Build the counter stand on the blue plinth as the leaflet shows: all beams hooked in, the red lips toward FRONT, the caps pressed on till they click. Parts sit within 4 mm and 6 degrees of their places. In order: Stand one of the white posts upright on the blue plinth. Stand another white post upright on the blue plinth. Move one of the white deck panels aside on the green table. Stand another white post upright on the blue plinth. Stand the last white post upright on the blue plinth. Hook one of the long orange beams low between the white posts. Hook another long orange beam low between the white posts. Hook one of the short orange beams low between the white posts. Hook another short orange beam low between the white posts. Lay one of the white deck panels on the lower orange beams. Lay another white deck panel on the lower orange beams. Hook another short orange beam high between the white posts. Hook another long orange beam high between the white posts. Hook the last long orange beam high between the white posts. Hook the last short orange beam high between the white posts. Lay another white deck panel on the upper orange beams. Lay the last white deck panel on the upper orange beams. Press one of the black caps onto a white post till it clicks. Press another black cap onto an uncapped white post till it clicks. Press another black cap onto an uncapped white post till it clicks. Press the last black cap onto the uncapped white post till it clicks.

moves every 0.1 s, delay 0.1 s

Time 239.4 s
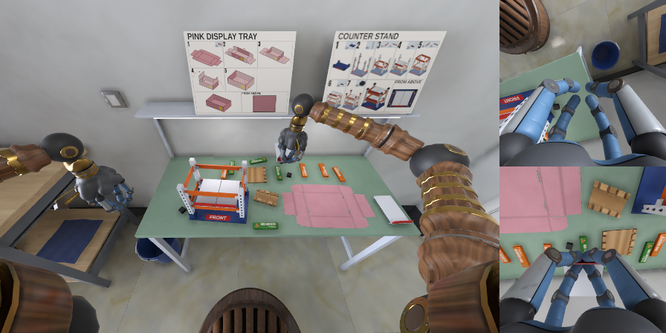C545 R540638402496600504432494573006t500486677i513499678m500512678r489501678e623577337 L371643339500600500410499457022t500521679i521500678m500480679r479500679e330553245 E500546

R442483499501498501500e459491525
R442483497501498501500e459491522
R441483495e455493521
R441483492501499501500e454493519
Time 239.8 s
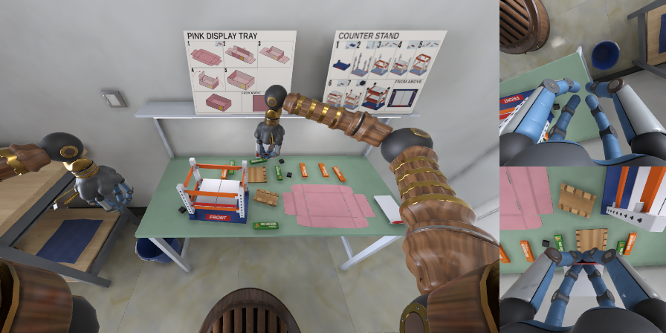C545 R513631401495600505430493571006t500486677i513499678m500512678r489501678e604573347 L371643339500600500410499457022t500521679i521500678m500480679r479500679e331553245 E500546

R442484488t499508495i486508492m503483489e456490516
R445485481501499501500e459490513
R448486473e461494510 Le500499502
R456488462500500500500e468497507
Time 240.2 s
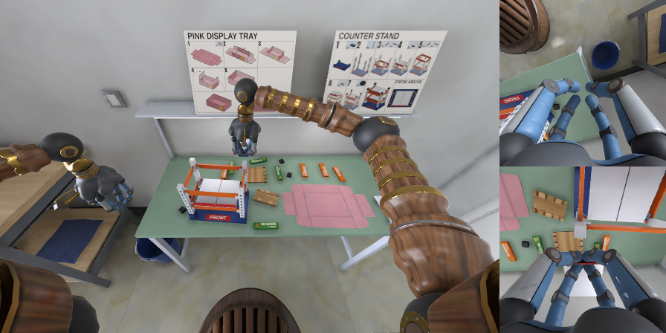C545 R488624394495600505429493570006t500486677i513500678m500512678r489501678e586568353 L371643339500600500410500457022t500521679i521500678m500480679r479500679e331552245 E500546

R466491451500501499500e474497505
R478494443499502499500e483498503
R489495440498503498500e489498502
R497497440497503498500e493499501
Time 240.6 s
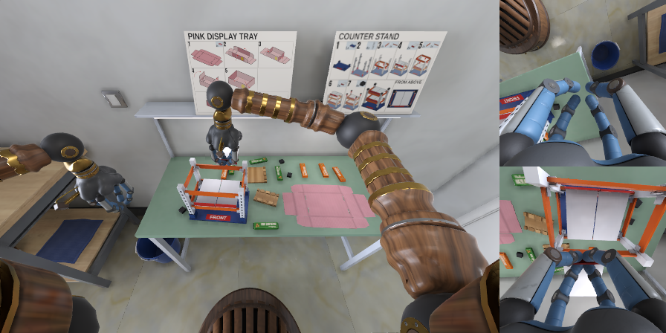C545 R474621372497600505431495572006t500486677i513500678m500512678r489501678e579567354 L372643339500600500410500457022t500521679i521500678m500480679r479500679e331552245 E500546

R500498442497503498500e494501501
R503499452497502498500t499508496i486509492m504482489r518497488e495501501
R504500464497502498500e497495501
R503499481e497490500
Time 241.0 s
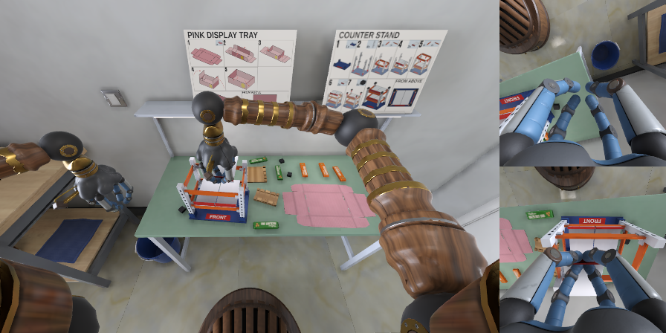C545 R474620350500600502434499575006t500486677i513500678m500512678r489501678e577565354 L371642339500600500410500457022t500521679i521500678m500480679r479500679e331551245 E500546

R502499493
hold
Rt499508496
Rt499508496
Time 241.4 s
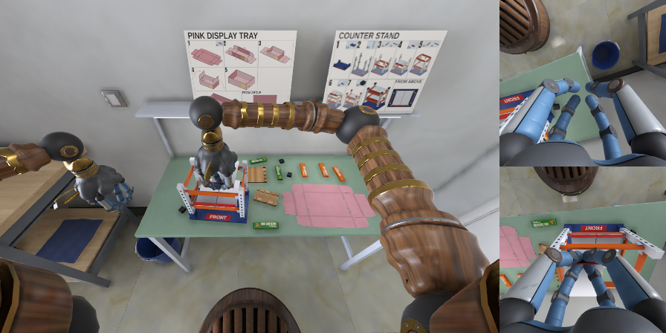C545 R475621347501600501434500575006t500487678i513500678m500512678r489501678e577564354 L371643339500600500410500457022t500521679i521500678m500480679r479500679e331552245 E500546

Rt499508496
R502499498t499508496
Rt499508495
Rt499508495m505482489
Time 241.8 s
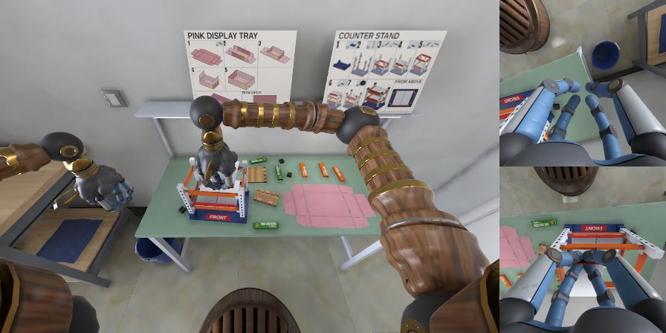C545 R475621347501600500434500575006t500487678i513500678m500512678r489501678e577564354 L371643339500600500410500457022t500521679i521500678m500480679r479500679e331552245 E500546

R502500499t499508496
Rt499507496
Rt499507496
R501501498t499508495
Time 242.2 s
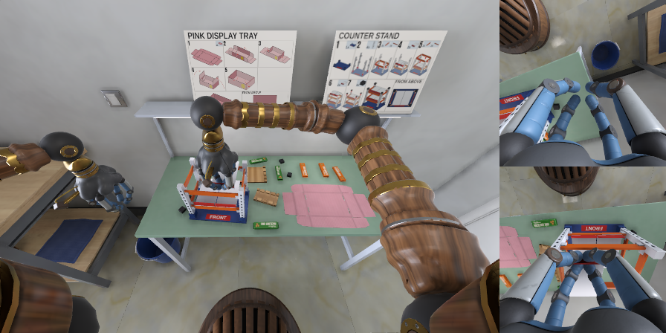C545 R475621347501600500434500575006t500487678i513500678m500512678r489501678e578564354 L371643339500600500410500457022t500521679i521500678m500480679r479500679e331552245 E500546

R501505498500501501500t499508495
R501508499499501501500t498507495
R501510499t498507496
R501509500t498507496
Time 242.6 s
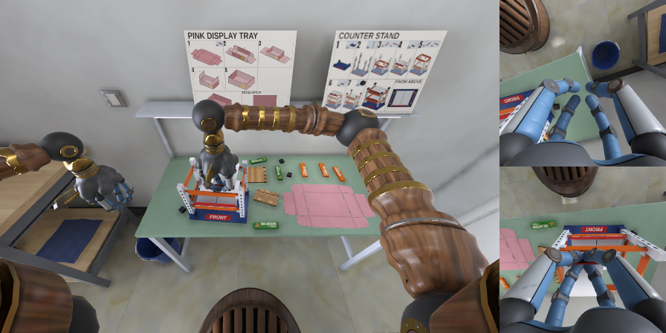C545 R475624346500600499435501576007t500486677i513500678m500512678r489501678e578567354 L371643339500600500410500457022t500521679i521500678m500480679r479500679e331552245 E500546

R501506501t498507496
R502504501t498508496
R502504500t498508496
R501505499t498507496
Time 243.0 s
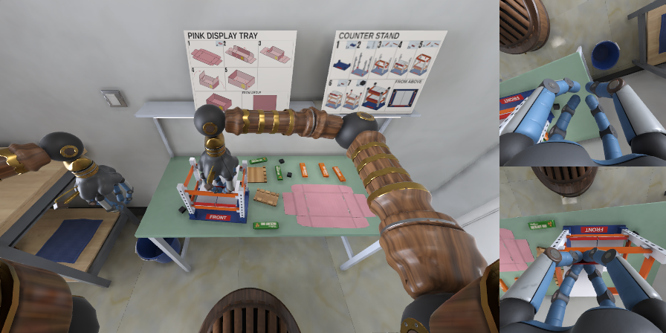C545 R475627347500600499435501576007t500487677i513500678m500512678r489501678e579568354 L371643339500600500410500457022t500521679i521500678m500480679r479500679e331552245 E500546

R501506498t498507495m505481488
R501506498t498507495
R501506498t498507496
R501505498t498508496
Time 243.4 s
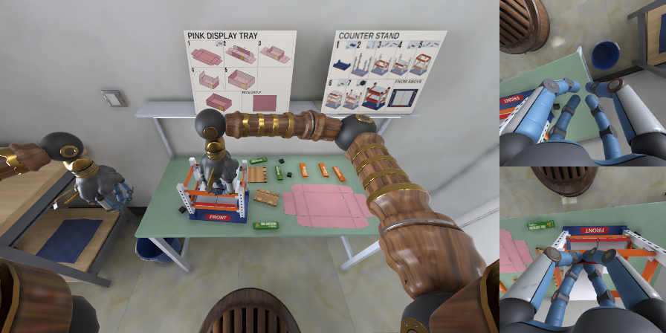C545 R475630347500600499435501576007t500486677i513500678m500512678r489501677e578570354 L371643339500600500410500457022t500521679i521500678m500480679r479500679e331552245 E500546

Rt498508496
Rt498508496m505482489
Rt498508496
Rt498508496
R501501499500499500500t498508496
R500501499500498500500t498508496
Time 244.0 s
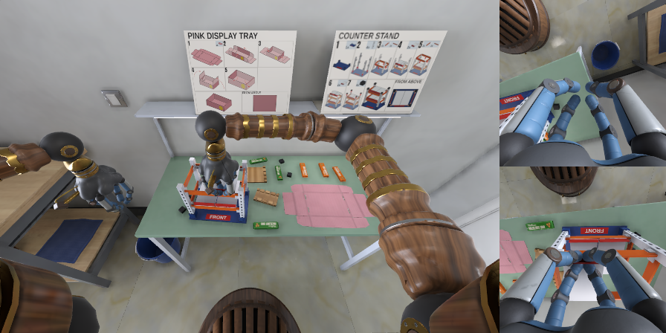C545 R475630347500600500435500576007t500486678i513499678m500512678r489501677e579571354 L371643339500600500410500457022t500521679i521500678m500480679r479500679e331552245 E500546

R500501499500497500500t498508496
Rt498508496
Rt498508496
Rt498508496m506482489
Rt498508495
Rt498508495
R500501499500498500500t498508495
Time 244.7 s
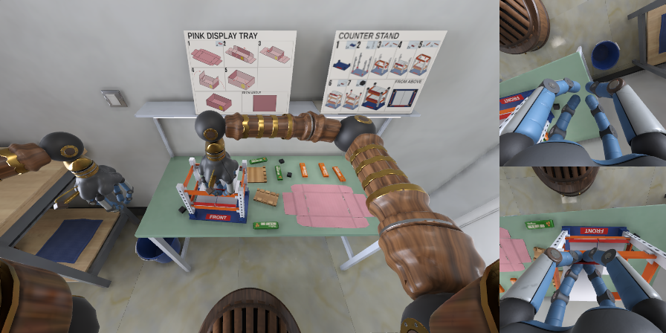C545 R475630347500600500433500574007t500486678i513500678m500512678r489501677e578571354 L371643339500600500410500457022t500521679i521500678m500480679r479500679e331552245 E500546

R499501499500497500500t498508496r518498489
Rt498508496
Rt498508496
Rt498508495
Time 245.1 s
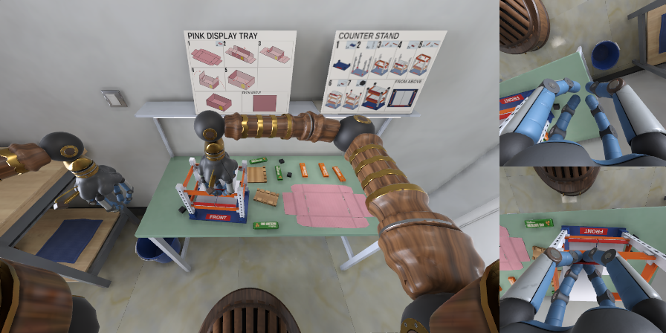C545 R474630347500600500431500572007t500486678i513500678m500512678r489500678e578571354 L371643339500600500410500457022t500521679i521500678m500480679r479500679e331552245 E500546

Rt498508495
Rt499504498i493504496m504491495r509499495
Rt500500501i499500500m500499500r501500500
Rt500499500i501500500m500501500r499500500
Rt500499500i502501500m500502500r498500500
Rt500498499i503501499m501502499r498500499
Rt500497500i503501500m501503500r497500500
